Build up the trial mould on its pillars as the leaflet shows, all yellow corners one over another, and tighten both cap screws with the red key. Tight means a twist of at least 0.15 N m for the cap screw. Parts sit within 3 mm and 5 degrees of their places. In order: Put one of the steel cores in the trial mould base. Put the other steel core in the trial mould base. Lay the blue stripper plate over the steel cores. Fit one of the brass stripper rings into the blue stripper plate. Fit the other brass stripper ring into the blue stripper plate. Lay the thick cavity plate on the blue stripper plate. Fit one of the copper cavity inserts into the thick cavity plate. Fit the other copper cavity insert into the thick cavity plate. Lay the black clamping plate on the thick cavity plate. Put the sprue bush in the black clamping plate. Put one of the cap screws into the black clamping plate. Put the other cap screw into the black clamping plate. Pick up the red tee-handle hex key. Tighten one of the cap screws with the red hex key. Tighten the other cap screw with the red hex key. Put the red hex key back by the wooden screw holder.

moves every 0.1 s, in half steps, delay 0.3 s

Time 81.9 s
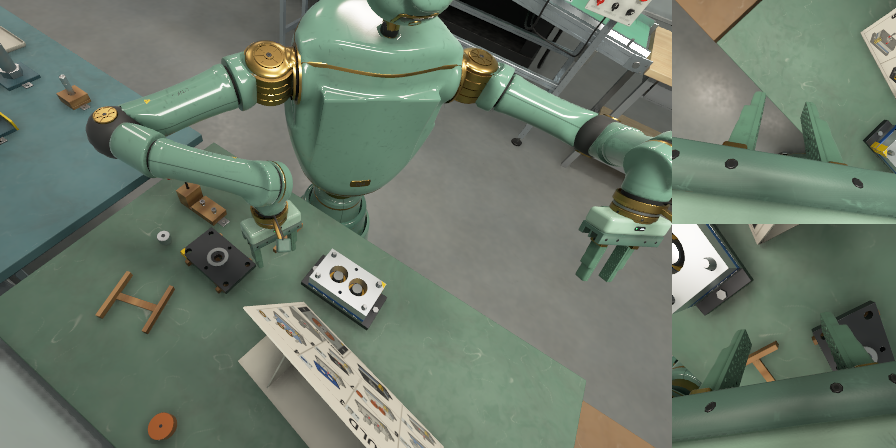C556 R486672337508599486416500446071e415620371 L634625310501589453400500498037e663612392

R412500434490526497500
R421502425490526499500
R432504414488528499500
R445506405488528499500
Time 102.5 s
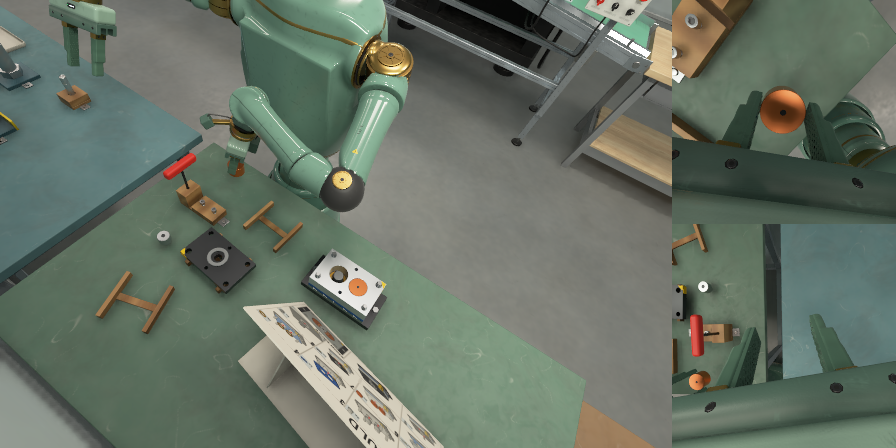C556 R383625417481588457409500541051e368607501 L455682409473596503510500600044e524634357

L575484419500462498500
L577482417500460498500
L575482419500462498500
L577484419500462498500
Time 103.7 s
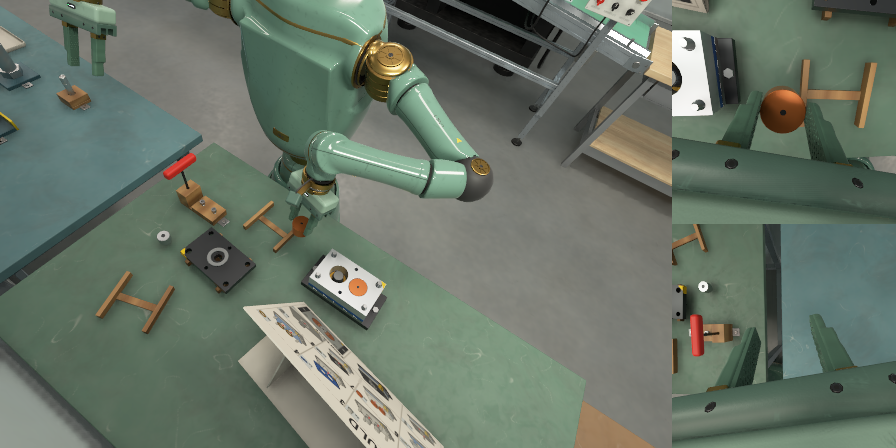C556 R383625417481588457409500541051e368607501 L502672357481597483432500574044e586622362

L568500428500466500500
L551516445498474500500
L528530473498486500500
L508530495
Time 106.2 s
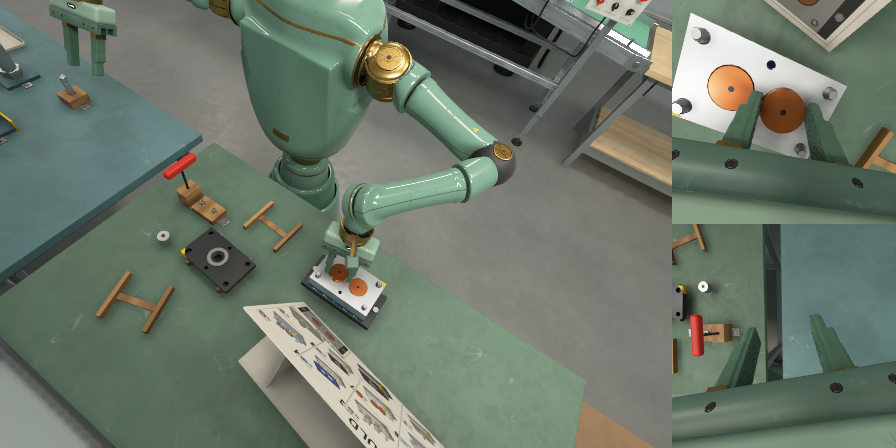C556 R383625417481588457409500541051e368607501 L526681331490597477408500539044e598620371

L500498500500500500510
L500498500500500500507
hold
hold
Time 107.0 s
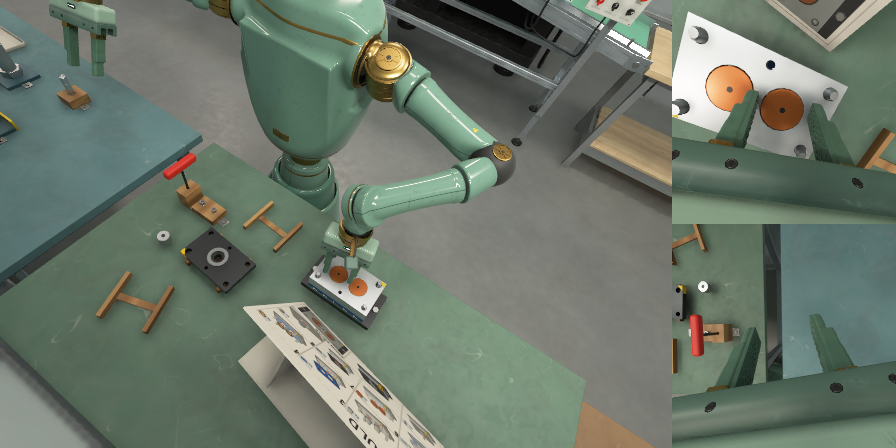C556 R383625417481588457409500541051e368607501 L526682331490597477408500539051e598620370

L445478511504540496526
L427492513506552495500
L425502515506554495513
L425504517505556493500
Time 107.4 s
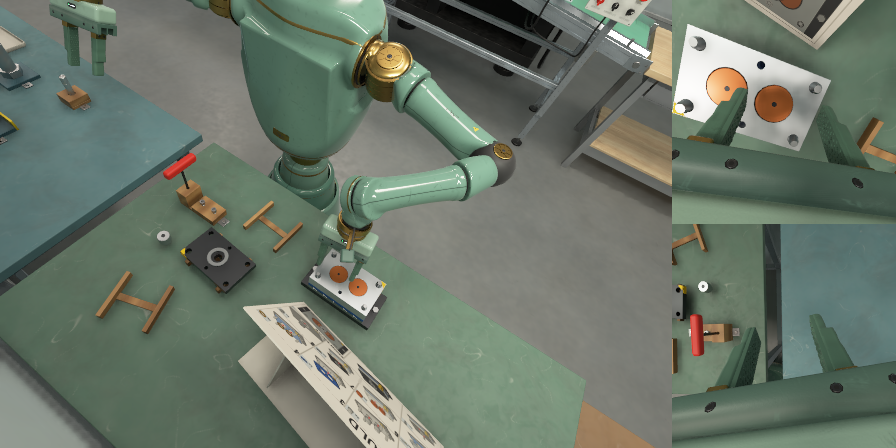C556 R383625417481588457409500541051e368607501 L522675332489597478412500548084e597619370

L425504515505556493505e432504462
L423504515505556493500
L425504515503554494500
L425504515501556494500
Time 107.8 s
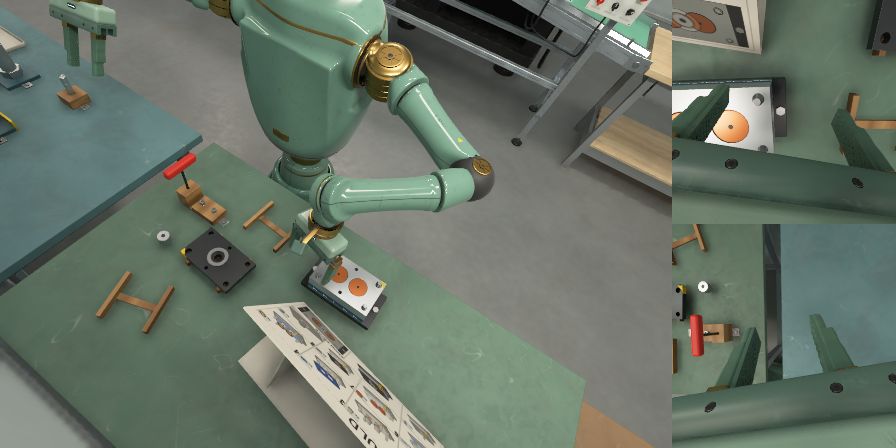C556 R383625417481588457409500541051e368607501 L506675335486598488438501579109e585623362

L425504515501556494500
L425504515501556494500
L427504513501556494500
L427502513499556494500
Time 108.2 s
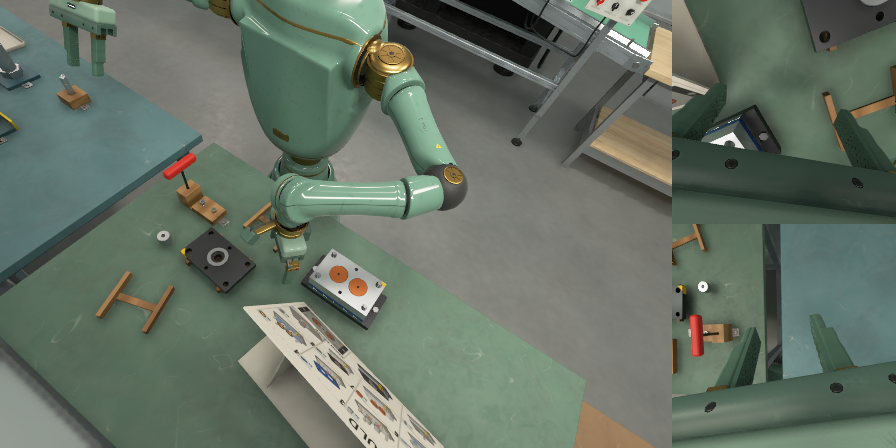C556 R383625417481588457409500541051e368607501 L490677338488599496475501597109e570623355

L427504513499554494500
L427504513499554494500
L429502512497554494500
L429502512495554494500
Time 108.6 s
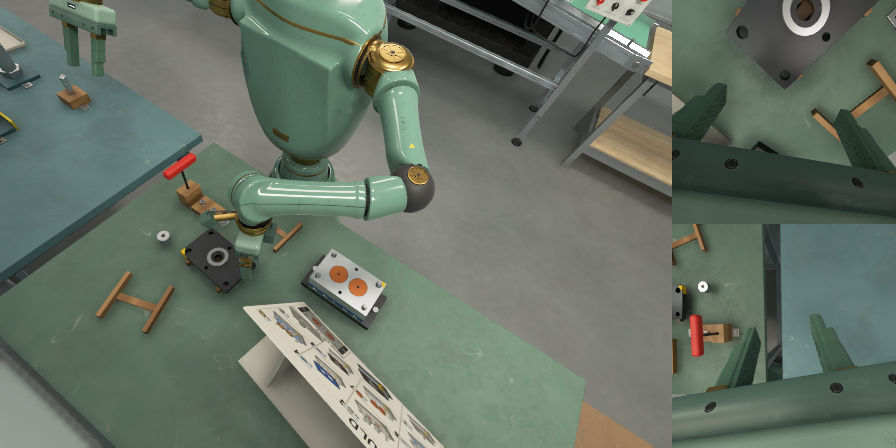C556 R383625417481588457409500541051e368607501 L476678340492600500511501599109e552622351

L435504510495550494500
L456518506498534496500
L478526504498516498500
L494520503500506500500
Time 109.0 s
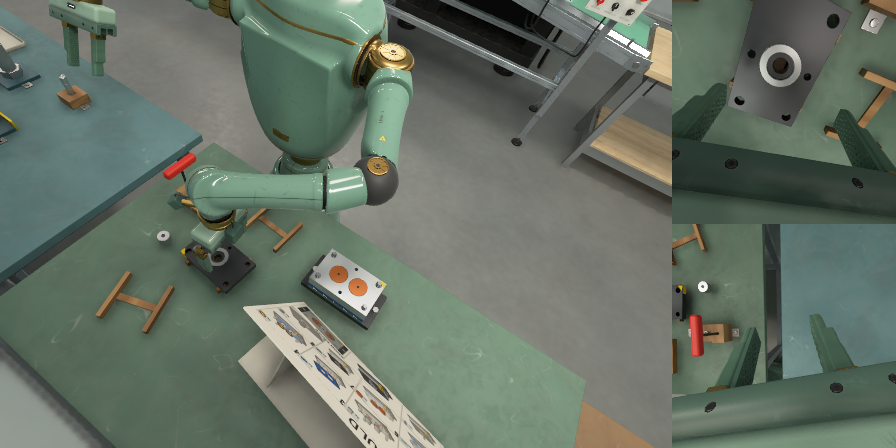C556 R383625417481588457409500541051e368607501 L459679343499600501553500585109e534619351

hold
hold
hold
hold
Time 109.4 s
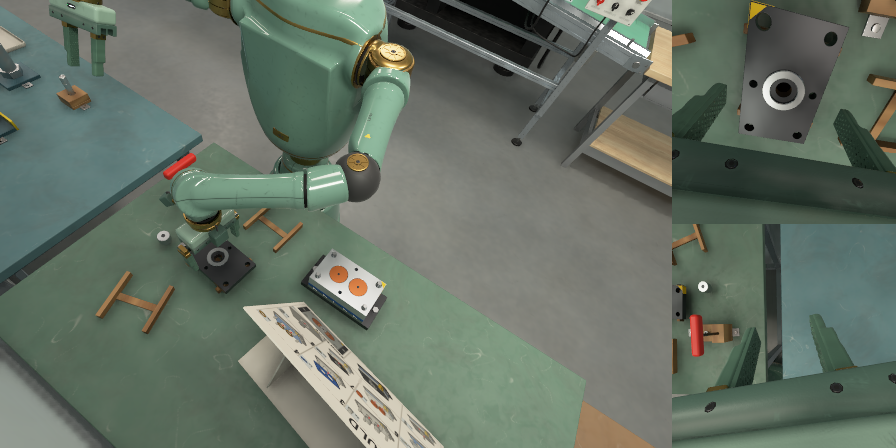C556 R383625417481588457409500541051e368607501 L454683344500600500563499578109e525620353

L502520500498498502500
L500538500
L500548500498498502500
L500546500
L502536502
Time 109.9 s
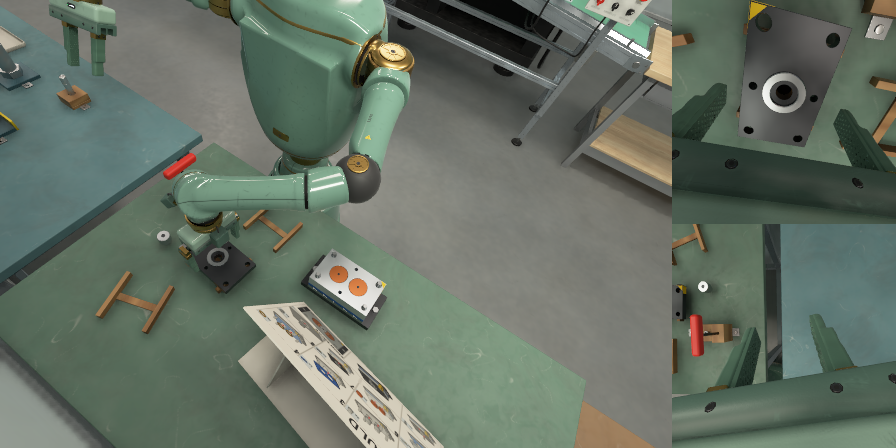C556 R383625417481588457409500541051e368607501 L454684344500600500562500578109e526621353

L502524502
L500512500500500500500
hold
hold
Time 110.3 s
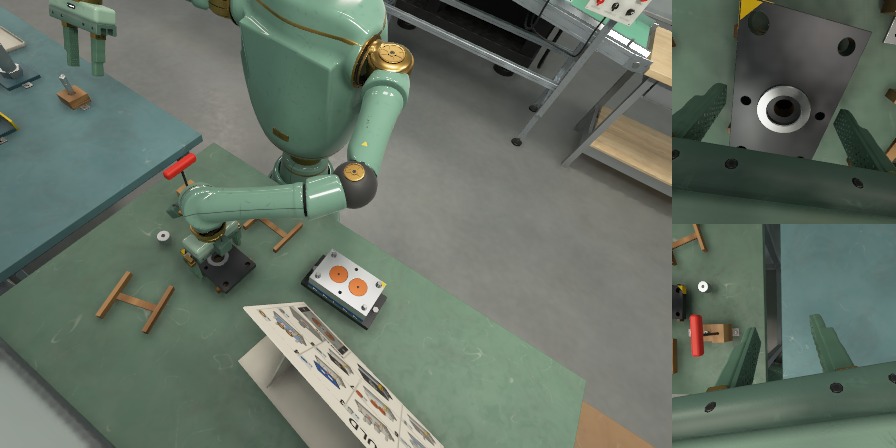C556 R383625417481588457409500541051e368607501 L454694344499600499562501579109e526626354

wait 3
L502498502
hold
hold
L500498500
hold
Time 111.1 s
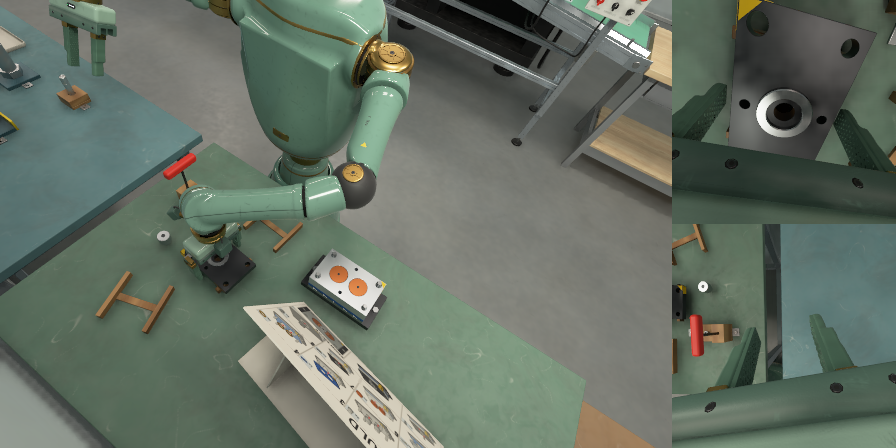C556 R383625417481588457409500541051e368607501 L454695343499600499562501579109e525627354

L500498500500500500460
L500498502500500500460
L500500502500500500460
L500500502500500500490
L500496502500500500490
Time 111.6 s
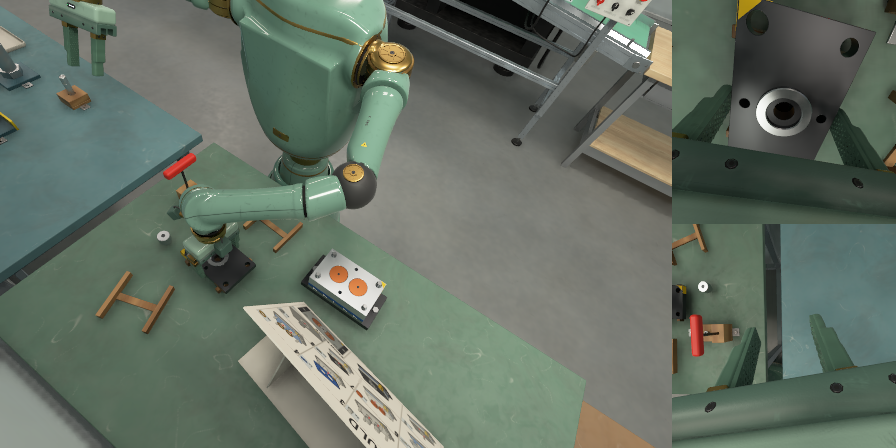C556 R383625417481588457409500541051e368607501 L454695343499600499562501579095e525627354

L500476502500500500490
L504454502500496500500
L514436505500482500500
L529432511500466500500
L542442516500452500500
L548458520500444500500e551496491
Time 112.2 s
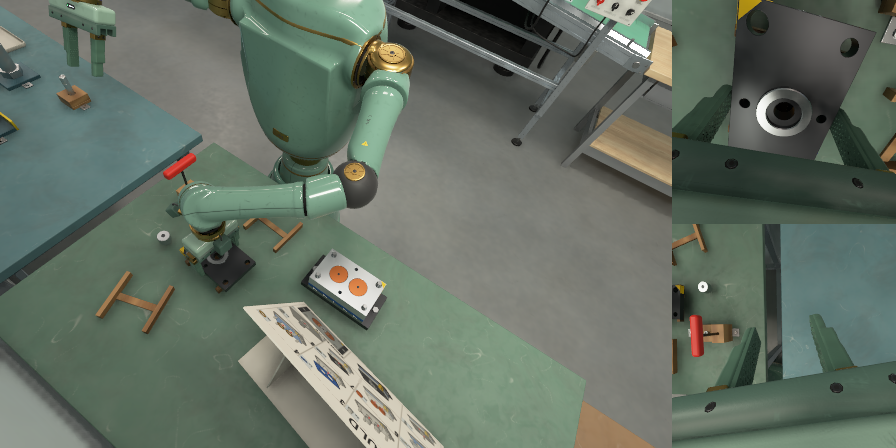C556 R383625417481588457409500541051e368607501 L454691344499600500561501579096e526625354

L552466521500442500500e554502493
L552468521500442500500
L552468519500440500500
L552468517502440500500
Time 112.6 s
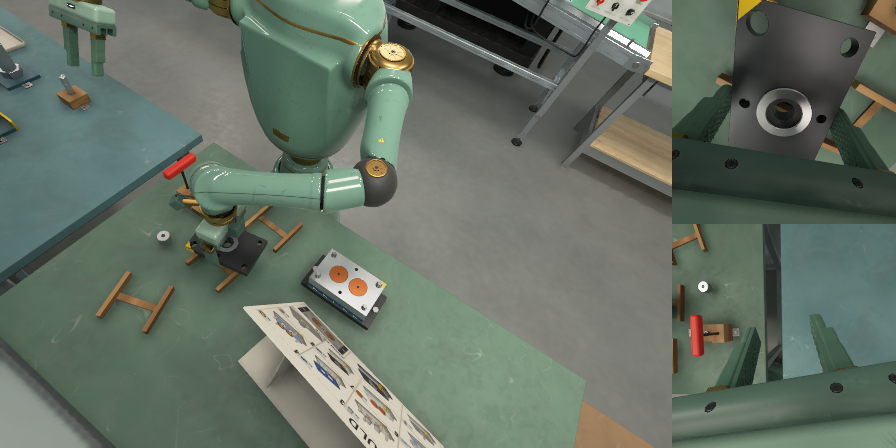C556 R383625417481588457409500541051e368607501 L461681346499600499538501592096e535621351

L552472517502442500500
L554476515500442498500
L557480511500440498500
L557480507500442500500
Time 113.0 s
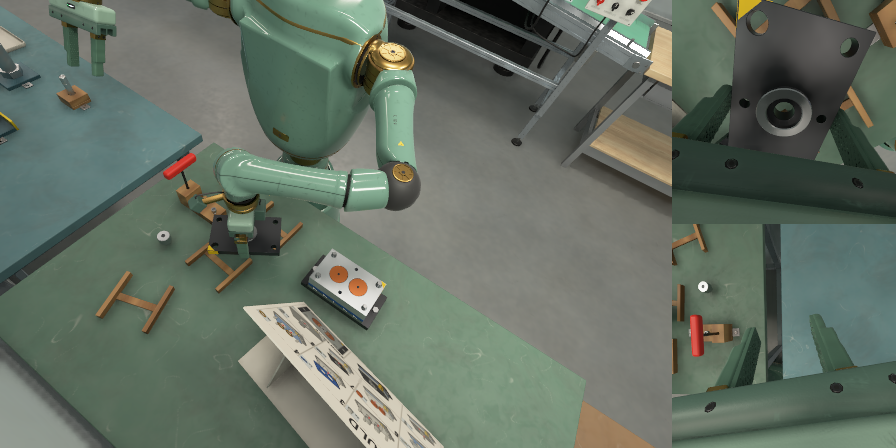C556 R383625417481588457409500541051e368607501 L473674351499600499490501600096e546620351

L561484505500442500500
L562490502500442500500
L562494498500442500500
L564494496502440498500
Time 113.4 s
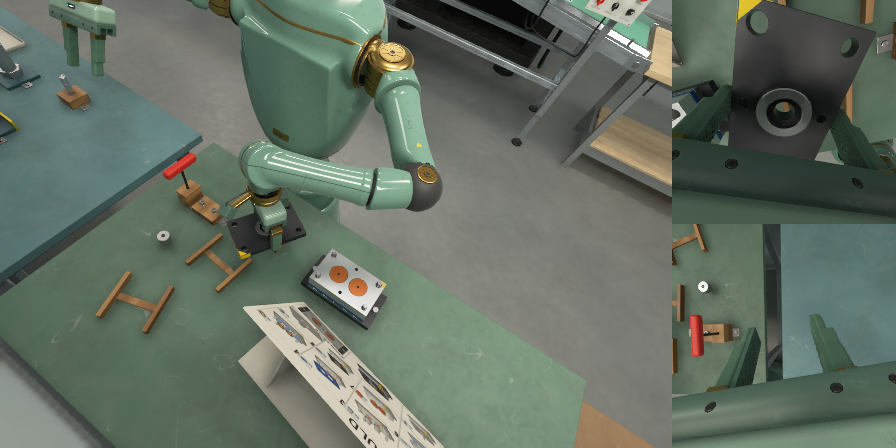C556 R383625417481588457409500541051e368607501 L484671353500600499450501586096e557621351

L564494494502440498500
L562496494500442500500
L562496492500442500500
L559496491500444500500
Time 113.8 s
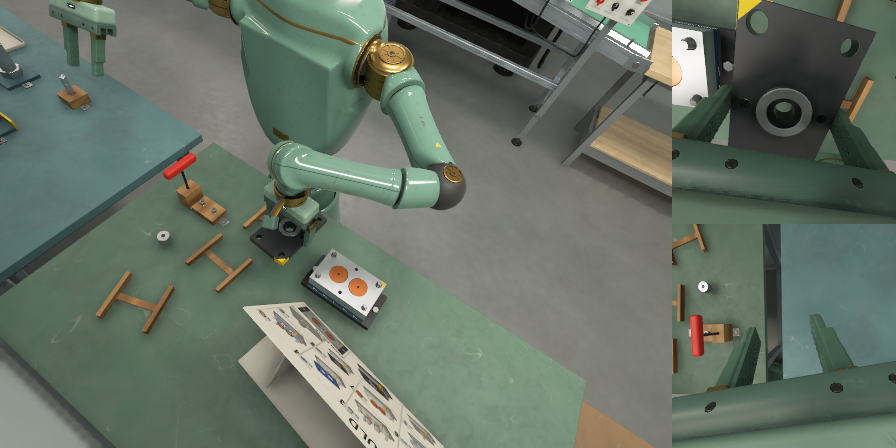C556 R383625417481588457409500541051e368607501 L498670352500600499418500557096e570622354

L557498487500442498500
L553498485500442498500
L551498481500442500500
L548498480500444500500
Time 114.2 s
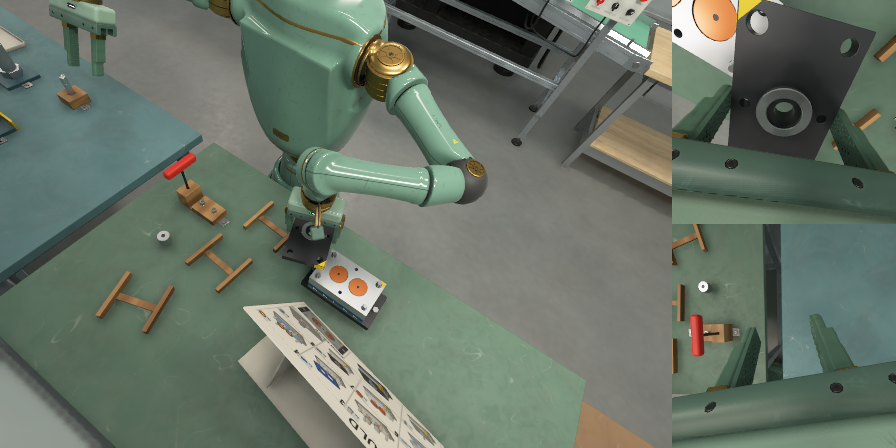C556 R383625417481588457409500541051e368607501 L509670351500600500403500522096e582622360

L548498478500444498500
L546498474500442498500
L546500474500442500500
L546498474498442500500
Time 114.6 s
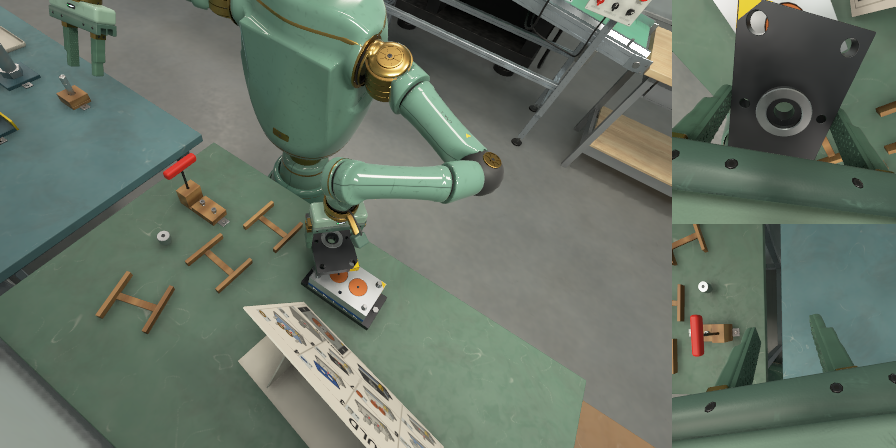C556 R383625417481588457409500541051e368607501 L521671346500600500403500474096e591621365

L546498476498446500500
L542500476500448500500
L529510485500464500500
L515516493500480498500
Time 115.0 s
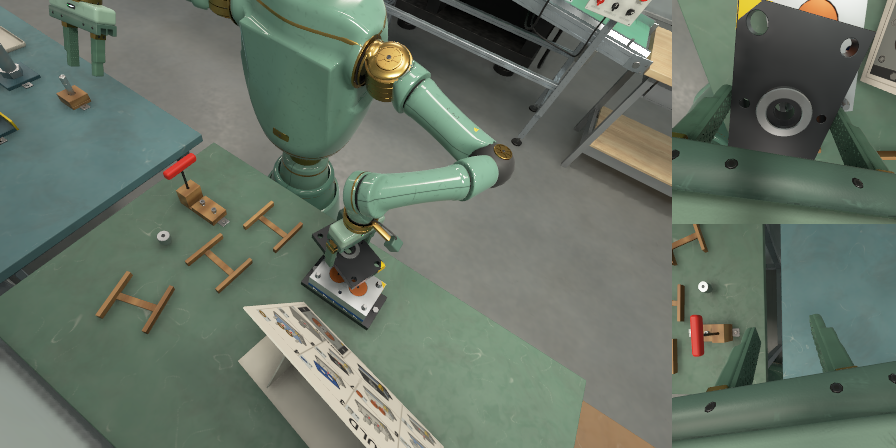C556 R383625417481588457409500541051e368607501 L531671341500600500423501436096e597619370

L506510497500492498500
L502500500
hold
hold
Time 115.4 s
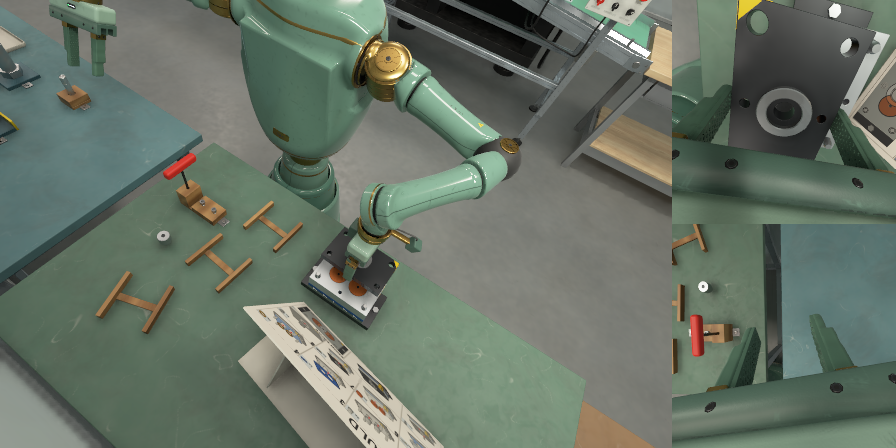C556 R383625417481588457409500541051e368607501 L537674337500600500444501417096e600618372

L500496502
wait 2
L498496502
hold
L500496502
hold
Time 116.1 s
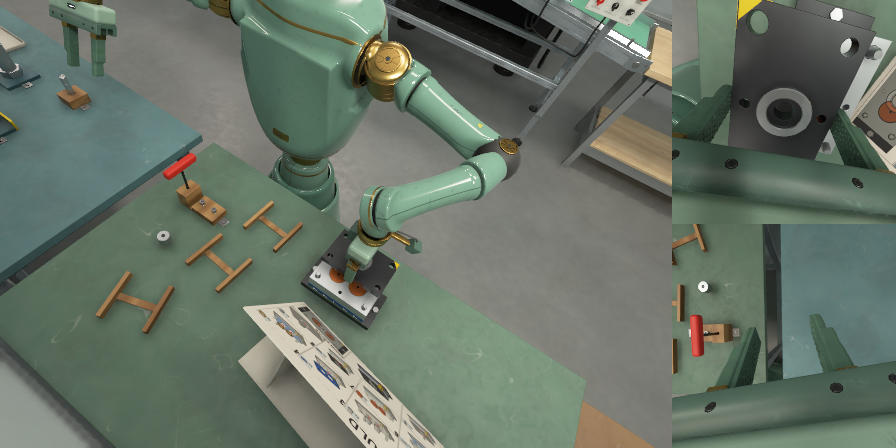C556 R383625417481588457409500541051e368607501 L538675337501600501444501417096e600618372

L500494500
L493496491
L484496479
L477498468
L475500464498498502500
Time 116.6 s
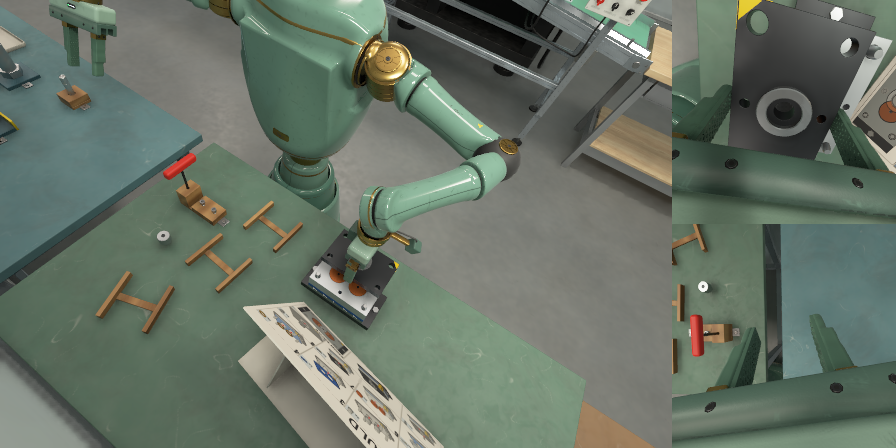C556 R383625417481588457409500541051e368607501 L537675336501600501444501417096e600618372

L480506474
L489510485
hold
L500498500
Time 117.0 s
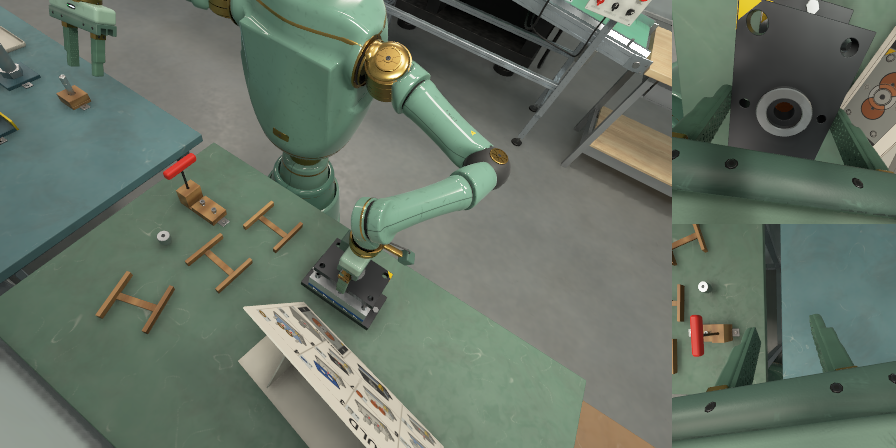C556 R383625417481588457409500541051e368607501 L533676330500600500445500417096e595621368

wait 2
L500496502
L500498500500502498500
L500500500
L500502500
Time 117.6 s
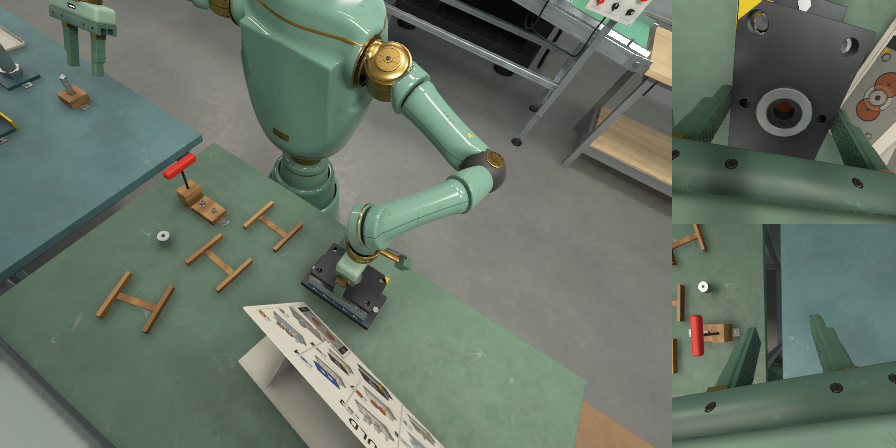C556 R383625417481588457409500541051e368607501 L532678328500600500445500416096e594623367

L500506502
L500506502
L500504502
L500504502
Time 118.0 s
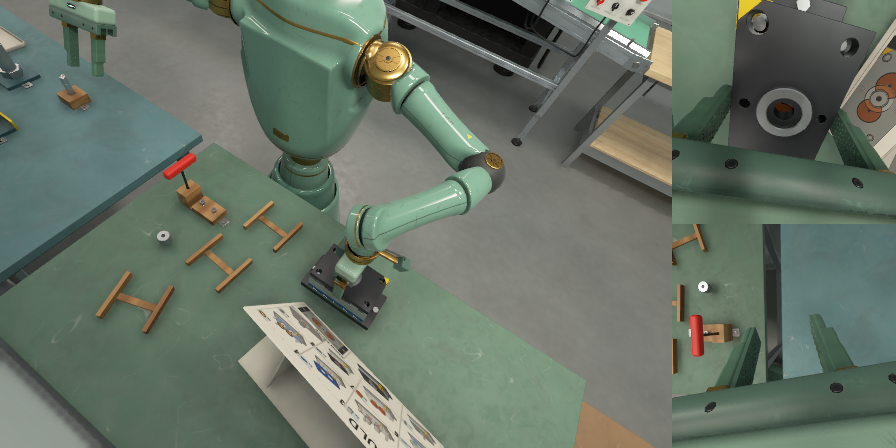C556 R383625417481588457409500541051e368607501 L532678328501600500444501417096e593623367

L500506502
L500506502
L500502500
hold
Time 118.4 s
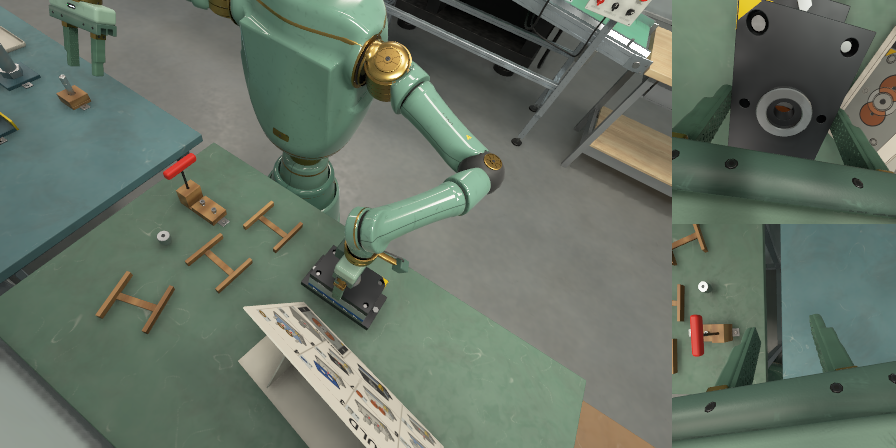C556 R383625417481588457409500541051e368607501 L532681328501600500444501417096e593624367

hold
L500496500
hold
hold
hold
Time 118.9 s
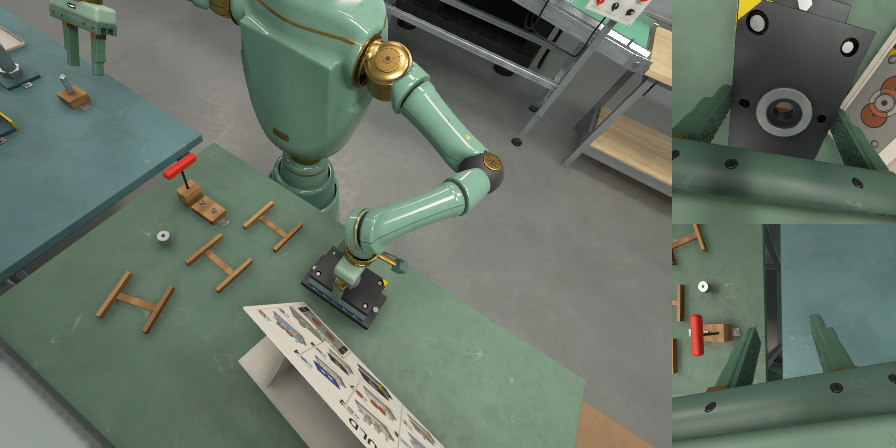C556 R383625417481588457409500541051e368607501 L532682328501600500444500417096e593624367

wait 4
L500496502500500500512
L500498502
hold
L500490500
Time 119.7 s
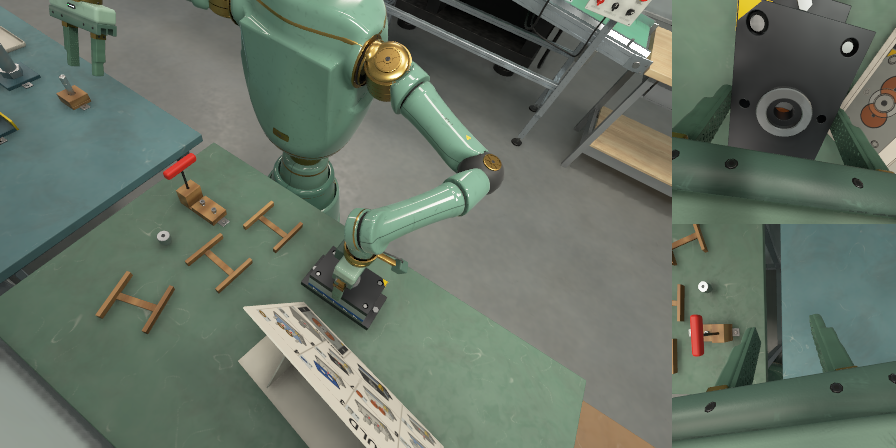C556 R383625417481588457409500541051e368607501 L532682328501600500444500417096e593624367

L500472502500502500483
L477466508500512498500
L441474517498528496473
L414488522496542496500
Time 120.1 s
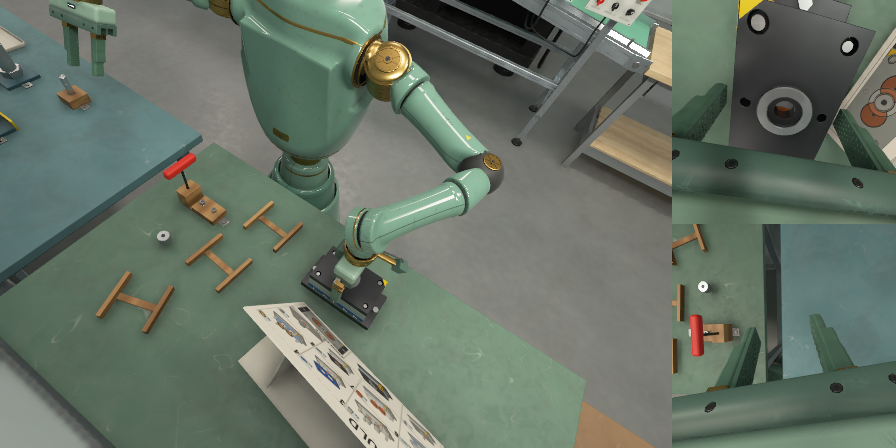C556 R383625417481588457409500541051e368607501 L532681328501600500445500417108e593624367

L400496525496550496487
L398502527496550496500
L396502529494552497494
L394502528494552499500
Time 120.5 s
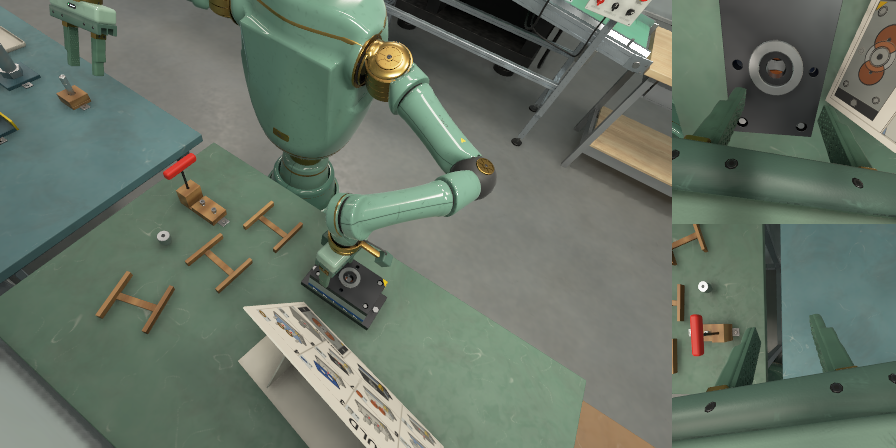C556 R383625417481588457409500541051e368607501 L524676331502600498434500425074e586625362

L394502528494552499497
L396504527492550501500
L396504527492550501500
L394502526492550501500
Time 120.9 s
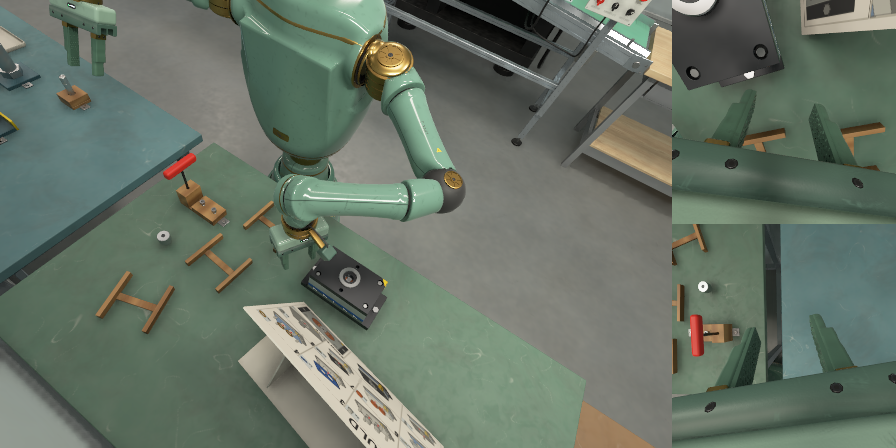C556 R383625417481588457409500541051e368607501 L502676336504600493411500455054e568627355

L392502528494552501500
L392502528494552503500
L394502528492552503500
L394502528492550503500e415488512
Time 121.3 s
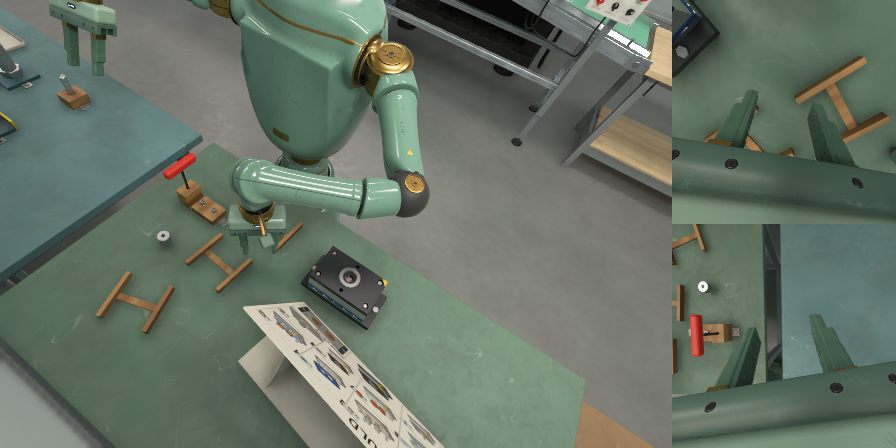C556 R383625417481588457409500541051e368607501 L480677342501599487400500490052e549627352

L394504530494550505500e417484516
L394502528494550505500
L392502528495552507500
L394502528495550507500
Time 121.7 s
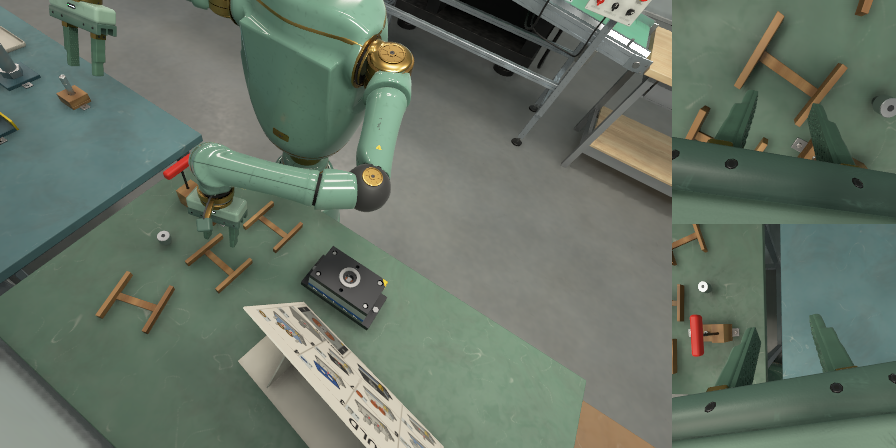C556 R383625417481588457409500541051e368607501 L454678348495598483405501532052e530626353

L400502527495548507500
L424510521495536507500
L455524514496520504500
L484524503498508502500
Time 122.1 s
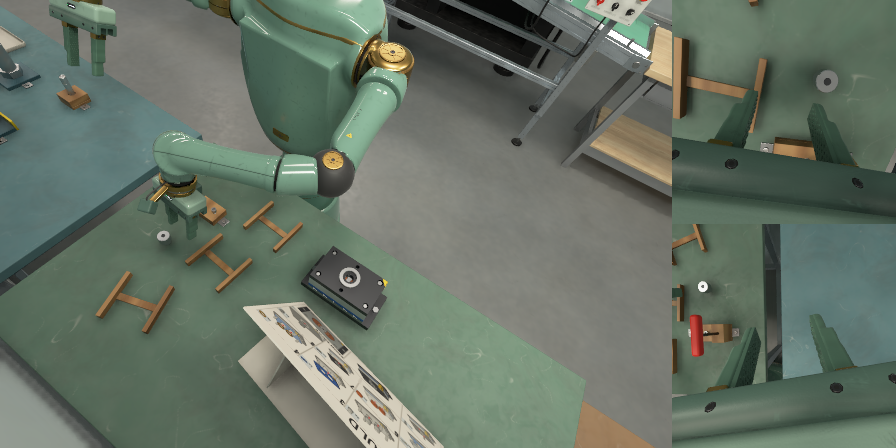C556 R383625417481588457409500541051e368607501 L434678354487598483421500561052e512624359

L498512498500502502500
hold
hold
hold
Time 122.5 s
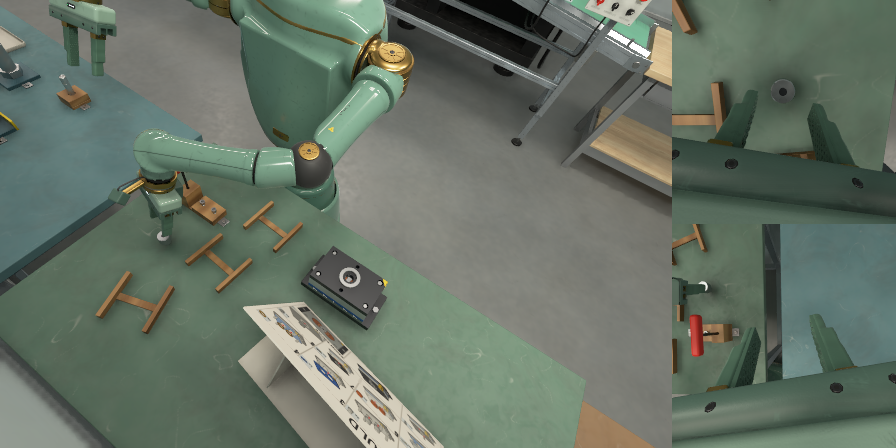C556 R383625417481588457409500541051e368607501 L421682358481597483437501577052e504626364

hold
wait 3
L498518496
L495536494
L493544495
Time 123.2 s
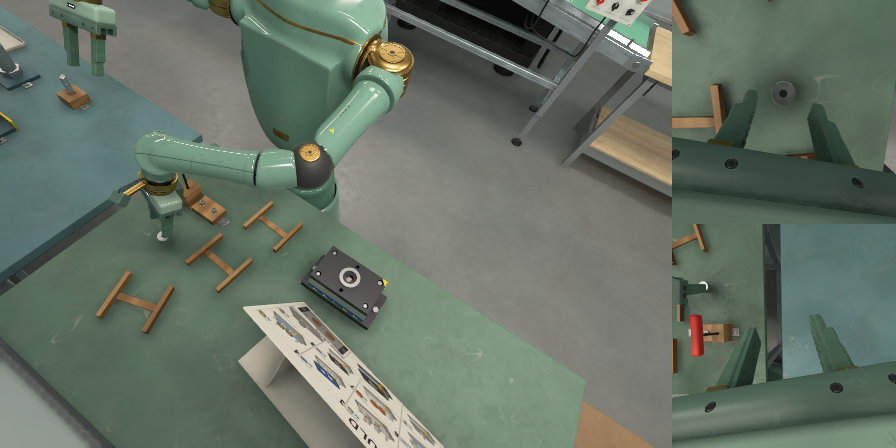C556 R383625417481588457409500541051e368607501 L421682357480597483437500577052e504626364

L494540497500500502500
L496534498
L498522498
L500510498
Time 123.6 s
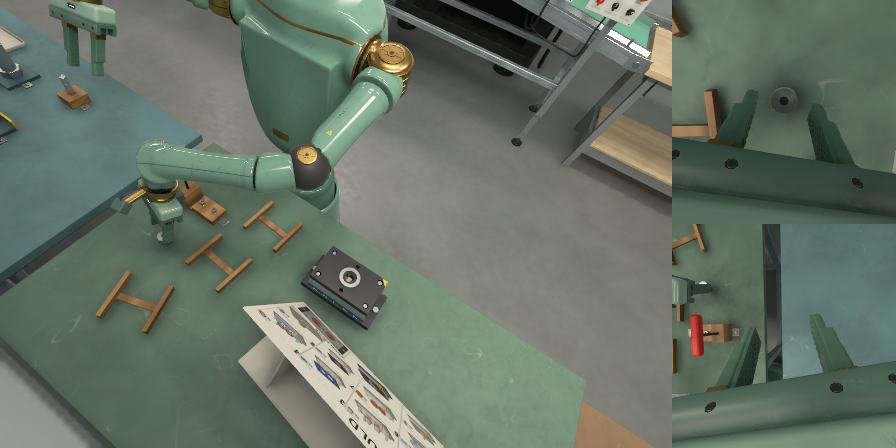C556 R383625417481588457409500541051e368607501 L420688356481597483436501577052e503630366

hold
hold
hold
hold
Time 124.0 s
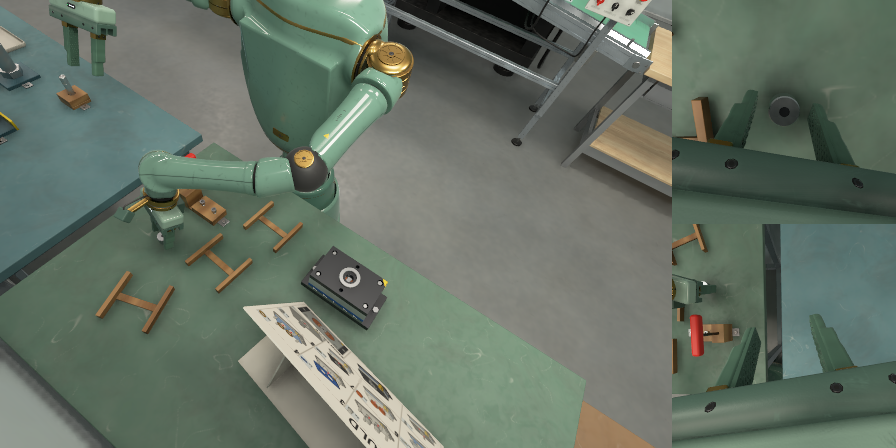C556 R383625417481588457409500541051e368607501 L419694356480597484436500577052e502633367

L500500502500500500460
L500500502500500500460
L500498502500500500465
hold
L500496500
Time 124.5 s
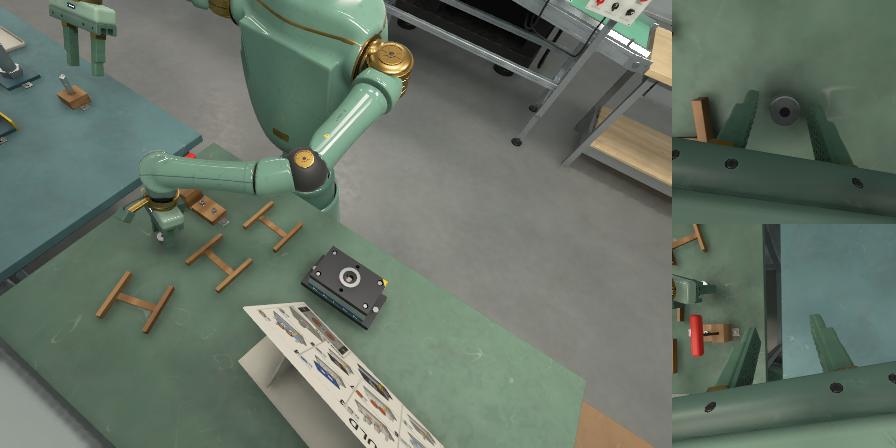C556 R383625417481588457409500541051e368607501 L419694356480597483436500577035e502633367

L500478500
L506458499
L528444493500496500500
L555444487500492500500
L581456481502488500500
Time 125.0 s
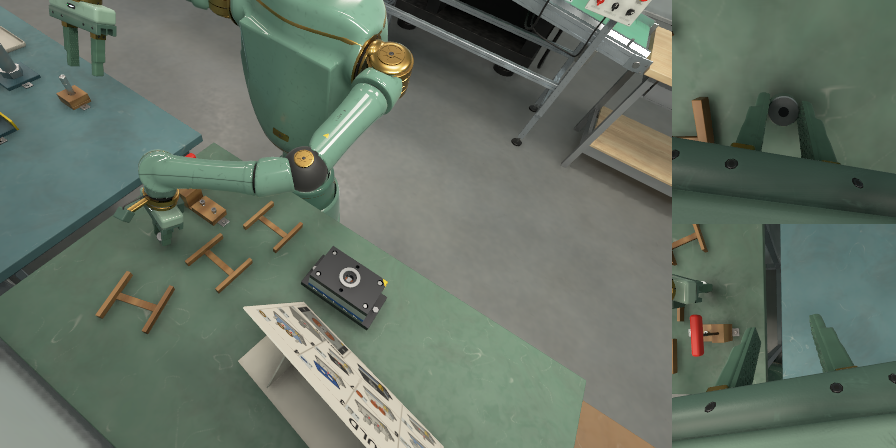C556 R383625417481588457409500541051e368607501 L419694356480597484436500577029e502632367

L598470475502484500500
L606478474502482498500e595494461
L606478474500484498500
L602480475500484498500
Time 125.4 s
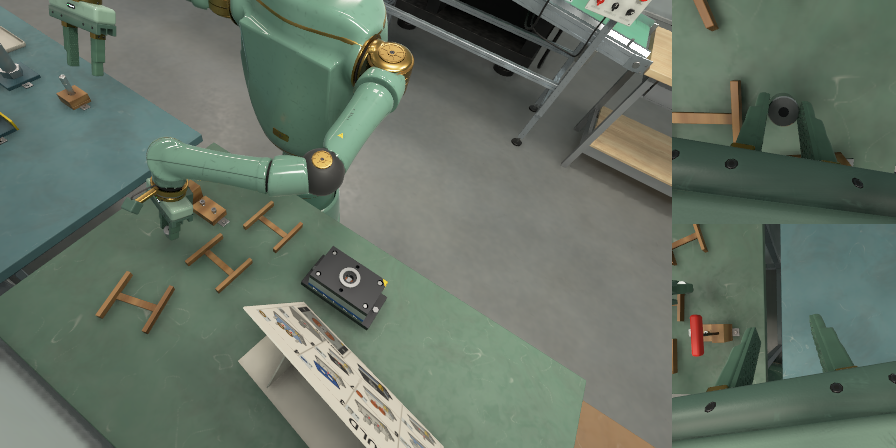C556 R383625417481588457409500541051e368607501 L426683354480596482434500575029e512626359

L604478475500484498500
L604478475502484498500
L606478474502482498500
L606480474500482500500
